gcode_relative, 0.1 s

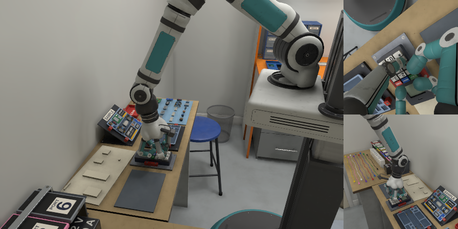R 430 211 46, -25 -5 -97, 95 20 -26, 21, tips 0 0 146, 25 -9 109, 16 22 108, -16 22 109, -25 -9 108. Base. Camera 86 924 637, 35 -81 -47, -92 -40 0

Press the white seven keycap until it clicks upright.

G91 G1 X-2.3 Y-0.2 Z4.5 A-0.1 B0.1 C0.0 S20.7
